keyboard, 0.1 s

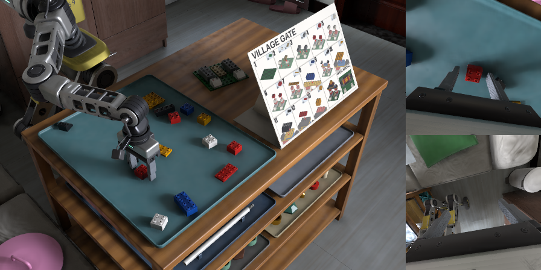R -1041 739 1525, 0 100 0, -70 0 71, 110. L -181 887 840, 0 100 0, -77 0 64, 62. Base. Camera 1691, -1 67 74, 100 2 0

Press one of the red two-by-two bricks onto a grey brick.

L> f1
